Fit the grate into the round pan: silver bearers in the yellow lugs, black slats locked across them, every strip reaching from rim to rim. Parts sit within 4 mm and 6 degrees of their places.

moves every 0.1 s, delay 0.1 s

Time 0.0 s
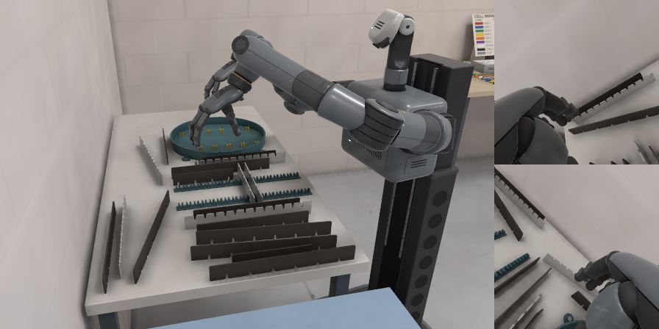C526 R482617623500600501407500463096t517487622i529606624m506607625r482607621e553635671 L481607511500600500593500536096t517513622i529394623m506393625r482393621e569582462

hold
R500498500 L500498500
R500493500e500493500 L500493500e500493500
R500487500e501487500 L500487500e500486500
R501481500e500482500 L501481500e500481500
R501477500e498478500 L501477500e500479501
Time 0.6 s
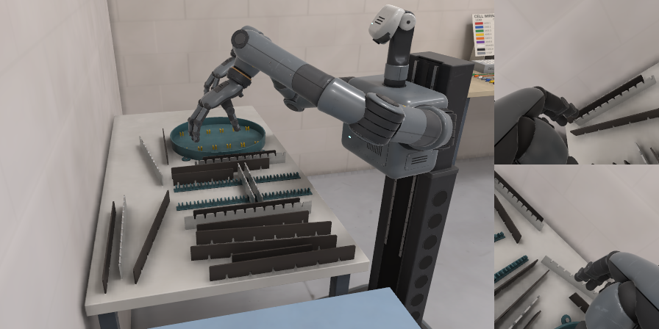C526 R482614624500600501407500463096t517487622i529606624m506607625r482607621e553632671 L481604511500600500593500536096t517513622i529394623m506393625r482393621e569579462

R500474500e498476500 L500474500e500478501
R500476500e499477500 L500476500e500478501
R500480500e500480500 L500481500e500480500
R500482500e501481500 L500482500e500481500
R500481500e500481500 L500481500e500481500
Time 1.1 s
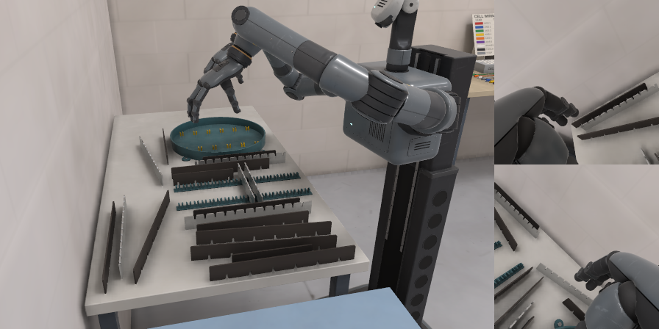C526 R482600624500600501407500463096t517487622i529606624m506607625r482607621e552620671 L481590511500600500593500537096t517513622i529394623m506393625r482393621e569567462

R501481500e500481500 L500481500e500481500
R501481500e500481500 L501481500e500481500
R500481500e500481500 L501481500e500481500
R500481500e500481500 L500481500e500481500
R500481500e500481500 L500481500e500481500
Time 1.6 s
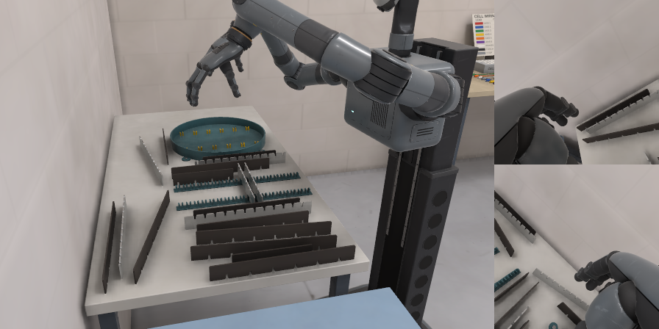C526 R482589624500600501407500463096t517487622i529606624m506607625r482607621e553609671 L481579511500600500593500536096t517513622i529394623m506393625r482393621e569556462

R500481500e500481500 L500481500e500481500
R500481500e500482500 L500482500e500482500
R500483500e500483500 L500483500e500483499
R500487500e503485500 L500487500e500484498
R501493499e503491500 L500493500e500489498
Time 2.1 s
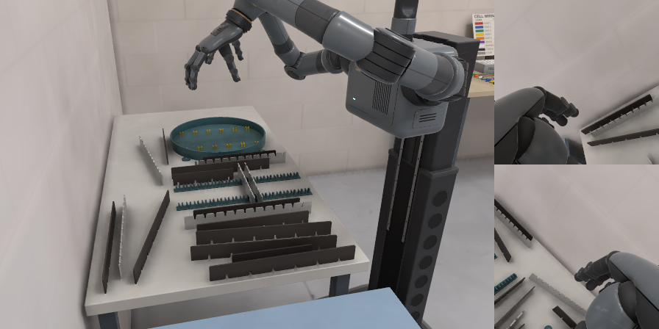C526 R482579624500600501407500463096t517487622i529606624m506607625r482607621e553599671 L481569511500600500593500536096t517513622i529394623m506393625r482393621e569546462

R501498499
R500500500
hold
hold
L501499500
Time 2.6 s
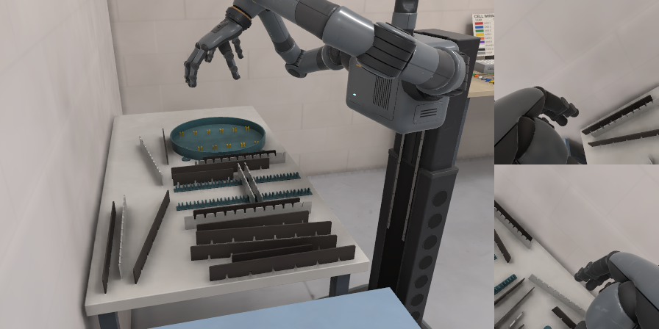C526 R482579624500600501407500463096t517487622i529606624m506607625r482607621e553597671 L481569511500600500593500536096t517513622i529394623m506393625r482393621e569543462

hold
Rr501490501
Rr504458495
Rr505437468
Rr503451449
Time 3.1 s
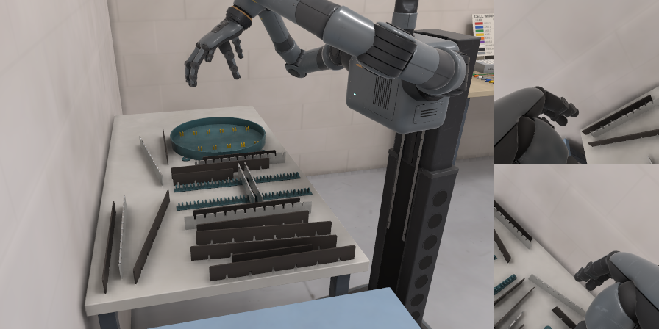C526 R482578624500600501407500463096t517487622i529606623m506607625r484589622e553597671 L481568511500600500593500536096t517513622i529394623m506393625r482393621e569543462

Rr501479456
Rr500497478
Rr500500492
hold
L502500494
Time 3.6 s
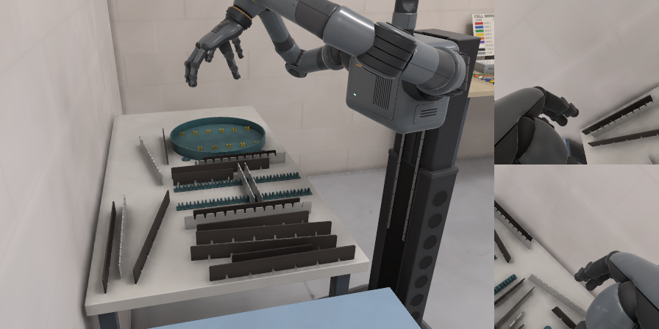C526 R482578624500600501407500463096t517487622i529606623m506607625r487540568e553597671 L481568511500600500593500536096t517513622i529394623m506393625r482393621e569543462

L506500484
L511500471500499500500
L516500461
L519500454500499500500
L521500452500499500500
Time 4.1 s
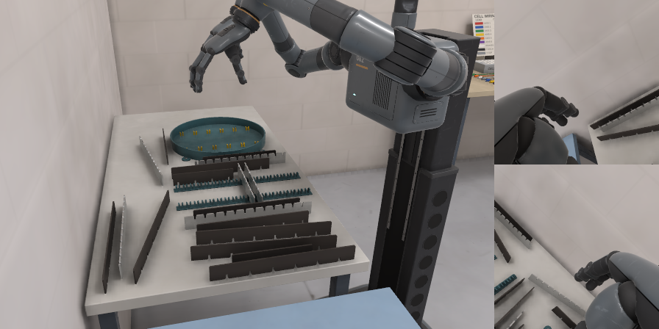C526 R482578624500600501407500463096t517487622i529606623m506607625r487540566e553597671 L486569497500600500593500537096t517513622i529394623m506393625r482393621e576544454

L522500452500499500500
L523500453
L524500454500499499500
L526501454500498499500
L528501455500498500500
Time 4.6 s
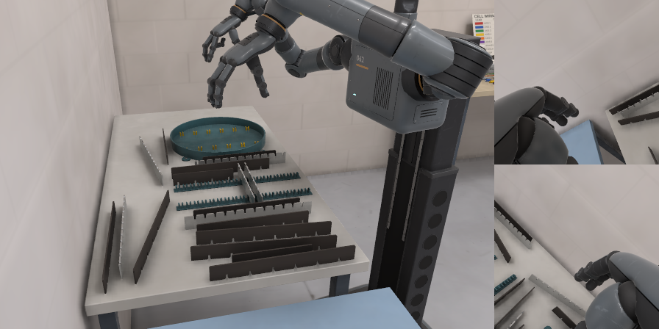C526 R482578624500600501407500463096t517487622i529606624m506607625r487540566e553597671 L499569470500600500592500539096t517513622i529394623m506393625r482393621e596547441

L531500457
L535500460500499499500
L538500464500498499500
L540500466
L541500468500499500500
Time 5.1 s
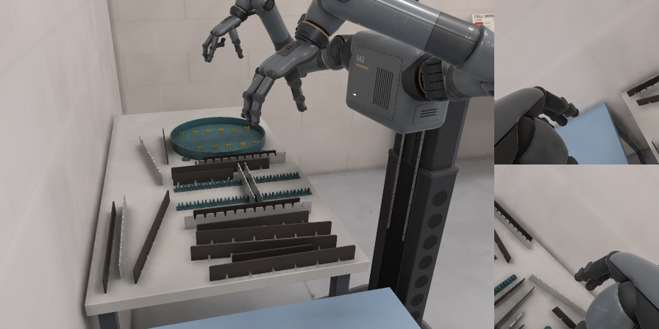C526 R482578623500600501407500463096t517487622i529606623m506607625r487540566e553597671 L515569450500600500591500542096t517513622i529394623m506393625r482393621e620548436

L542500470500499500500
L544500472500498499500
L544501473
L544501475
L537500480500499500500
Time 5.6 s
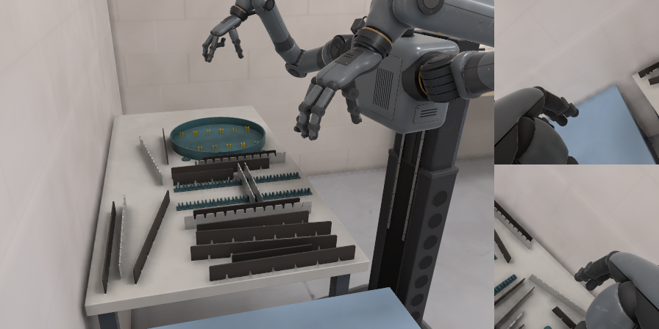C526 R482578623500600501407500463096t517487622i529606624m506607625r487540566e553597671 L541570432500600500590500544096t517513622i529394623m506393625r482393621e648542443

L527500485
L515501491
L505501496
hold
hold
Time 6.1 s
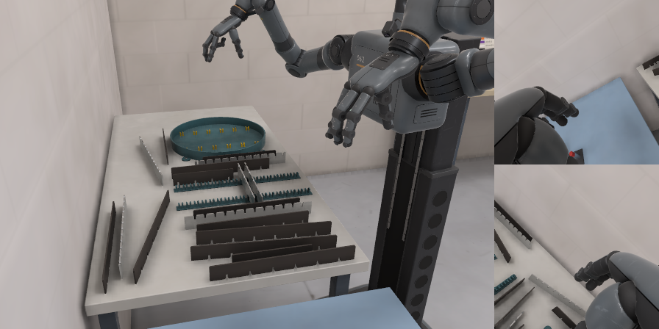C526 R482578623500600501407500463096t517487622i529606623m506607625r487540566e553597671 L552570426500600500590501545096t517513622i529394623m506393625r482393621e659538452

hold
B497500494
B488500479
L500499501 B479501461
R504499504 B475501452
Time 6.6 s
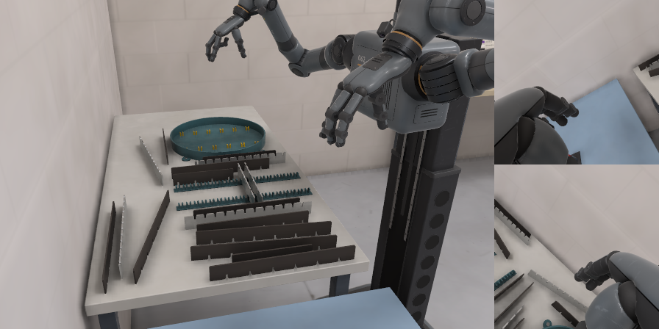C526 R484579627500600501406501465096t517487622i529606623m506607625r487540566e558596673 L550570427500600500590500543096t517513622i529394623m506393625r482393621e659538452

B478501458
B486500477
hold
R493501493 L495504493
hold
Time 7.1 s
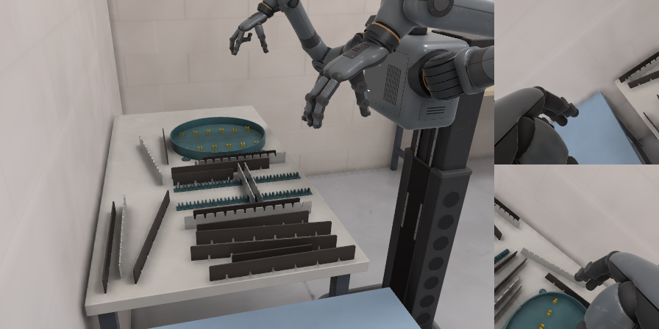C526 R503578647499600500403499477096t517487622i529606623m506607625r487540566e581597683 L544569442499600499595501531096t517513622i529394623m506393625r482393621e653539451

hold
hold
hold
L500500501
hold
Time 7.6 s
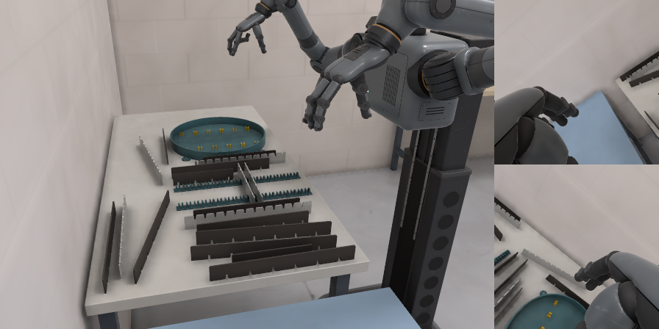C526 R503578646500600501403500476096t517487622i529606623m506607625r487540566e579596683 L544569441500600500595501532096t517513622i529394623m506393625r482393621e654538451

hold
hold
R502505492500497500500t500505502i499495501m500494500e505497503
R502512482500493500500t500511502i499489501m500489500e509494505
R501519469500488500500t500511502i499488501m500488500e505499502
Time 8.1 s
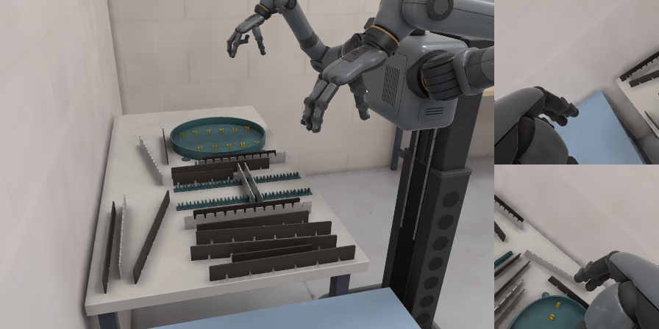C526 R502580643500600501404500473096t517490623i529602625m506603625r487540566e580596683 L544570441500600500595500532096t517513622i529394623m506393625r482393621e654538451

R500524459500485500500t500511500i499488500m500488500e500505499
R500527454499483500500t500510500i499489500m500488500
R500528453499483500500t500509500i499489500m500488500
R501528453499483501500t500511500i499489500m500488500
R502528453499482501500t500510500i499489500m500488500e487509491
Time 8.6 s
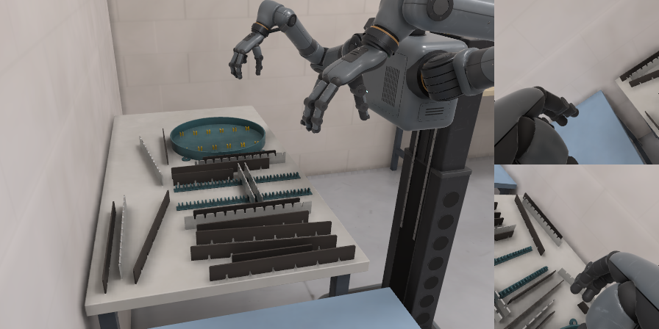C526 R502595620500600501415501447059t517507624i527582625m506583625r487540566e580597683 L543570440500600500595500532096t517513622i529394623m506393625r482393621e654539451

R501528453499482500500t500509500i499488500m500488500e483510489
R500528452499482500500t500509500i499487500m500488500e481508488
R500529452499482501500t500510500i499487500m500488500
R501528452499482501500t500510500i499493500m500495500
R502528453499483500500t500512500i500496500m500495500
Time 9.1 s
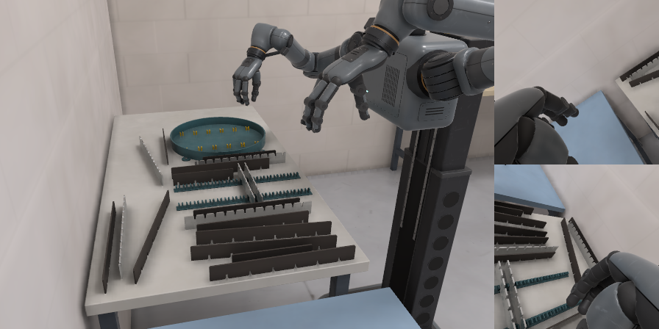C526 R502611595500600501438501421024t517523624i525563625m506564625r487540566e570600677 L543570440500600500595500532096t517513622i529394623m506393625r482393621e654538451

R501528453499483501500t500504499i500497499m500497499
R501528452499482501500t501511496i499493497m500491497r500500498
R501528452499482500500t500502500i500499500m500499500r500500501
R501528452499483500500t500508498i500498499m500498499r500500499
R501529453499483501500t501514496i500495498m500496498r500500497e481516465
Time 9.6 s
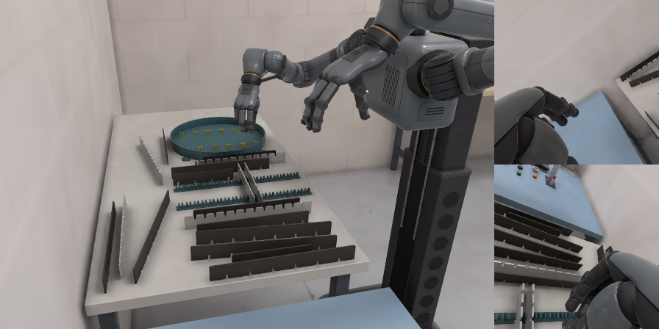C526 R503627569501600501467501406008t517534623i525558624m506558624r487540566e557606664 L544570440500600500595500532096t517513622i529394623m506393625r482393621e654538451

R501528453499483501500t500498501i500502501m500501501r500500501e482515463
R501528452500482501500i500505502m500504502r500500502
R501528453500482501500t499492503
R501529452499483501500
R501529452499483501500
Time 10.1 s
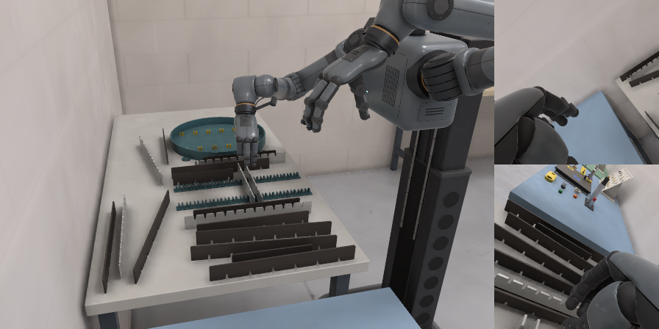C526 R503641546500600502497502400009t517534623i525560625m506560624r487540566e546612644 L544570440500600500595500532096t517513622i529394623m506393625r482393621e654539451

R501528454499483501500
R501527463499486500500
R501527472500490500500
R501523485500494501500
R500518495
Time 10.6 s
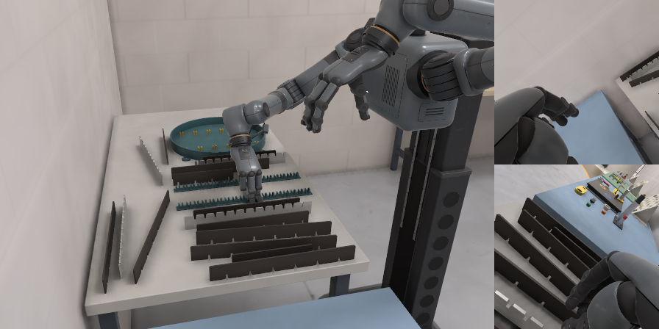C526 R503657525500600501524501403011t517533624i525560625m506561625r487540567e541613622 L543570440500600500595500532096t517513622i529394623m506393625r482393621e654539451

R500510500
R500503501
hold
hold
R498500502504501501500
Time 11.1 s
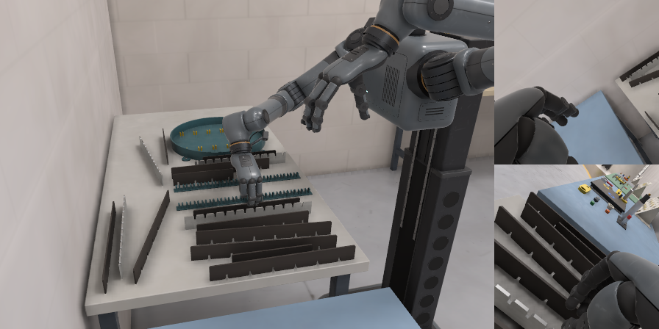C526 R503662523499600501526501403011t517533624i525560625m506561625r487540567e541614620 L544570440500600500595500532096t517513622i529394623m506393625r482393621e654539451

R497502504508501502500
R497502504509500502500
R497502503509500502500
R498501502
hold
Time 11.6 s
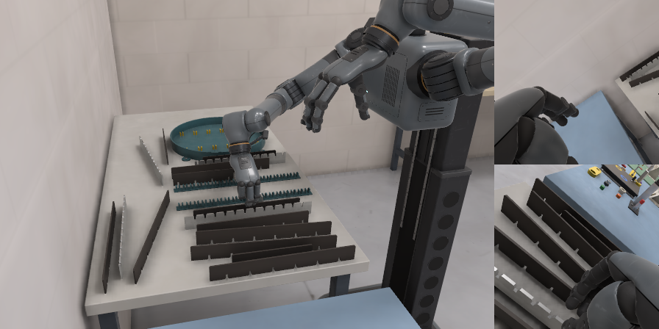C526 R501663525497599515524515404011t517533624i525560625m506561625r487540567e539612617 L543570440500600500595500532096t517513622i529394623m506393625r482393621e654539451

hold
hold
R500505500
R500510500501500500500
R500512500
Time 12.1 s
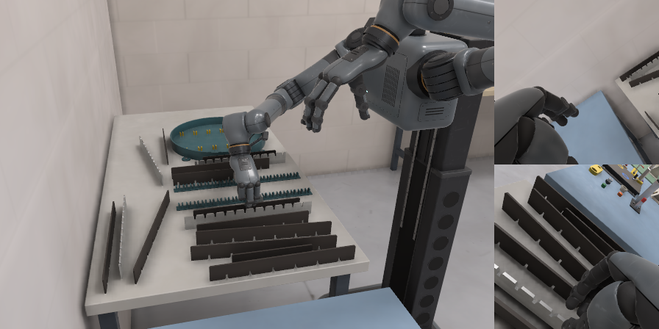C526 R501664526497599515525515404011t517533624i525560625m506561625r487540567e539612617 L544570441500600500595500532096t517513622i529394623m506393625r482393621e654539451

R500511500
R500510500
R500509500
R501509501
R501508500
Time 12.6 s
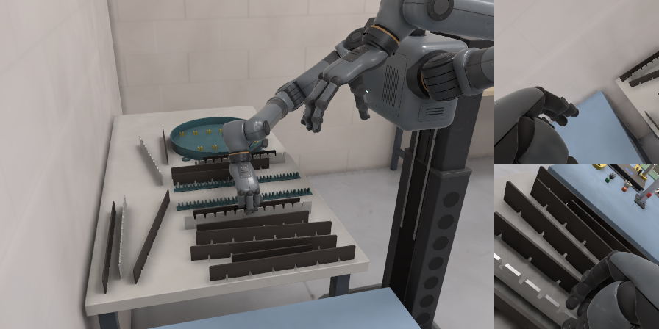C526 R501670526497599516524516404011t517533624i525560625m506561625r487540567e540613615 L544570440500600500595500532096t517513622i529394623m506393625r482393621e654539451

hold
R500501500
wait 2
Rt500504500i500497500m500497500
Rt500506500i499495500m500495500
Rt500506500i499494500m500495500
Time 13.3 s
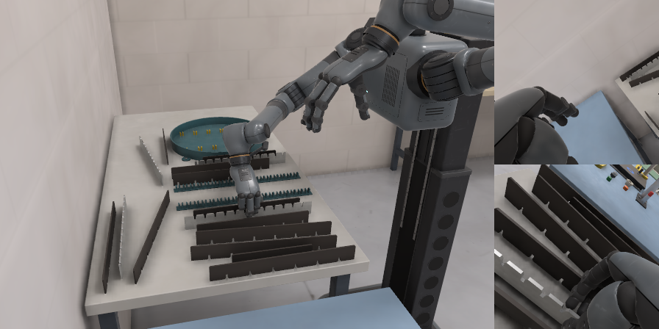C526 R501672526497599516525516404009t517534624i525560625m506560625r487540567e541614615 L544570440500600500595500532096t517513622i529394623m506393625r482393621e654539451

Rt500506500i499494500m500495500
Rt500501500i500499500m500495500
Rt501511496i500494498m500496498r500500499
Rt503522491i499489495m500492495r500500497
Rt504530485i499485493m500488492
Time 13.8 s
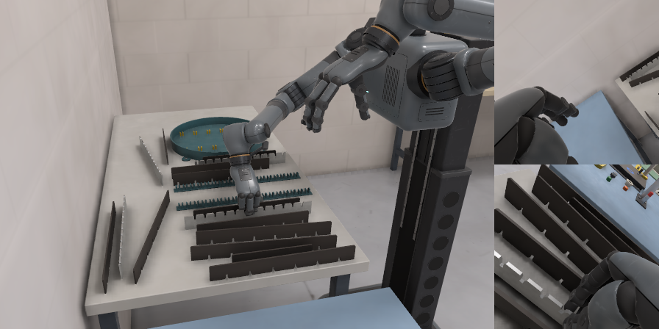C526 R501672526497599516525516404001t517538624i524555625m506555625r487540566e541614615 L544570440500600500595500532096t517513622i529394623m506393625r482393621e654539451

Rt504528487r500500497
Rt504528487i499484493m500487493r500500497
Rr500500497
Rr500500497
hold
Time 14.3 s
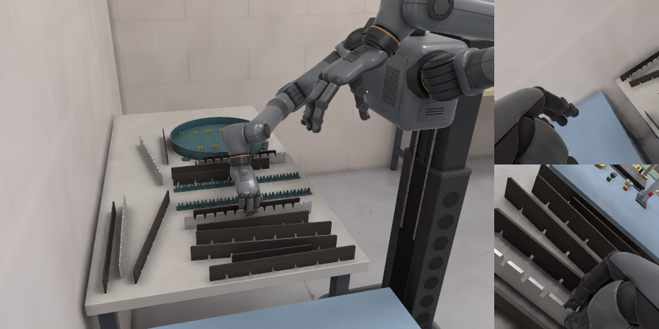C526 R501672526497599516525516404000t516540623i524555625m506555624r487540562e541614615 L544570440500600500595500532096t517513622i529394623m506393625r482393621e654539451

Rr500501497
hold
R499496501498500500500
R499492502496500499500r500501499
R500484502493499498500
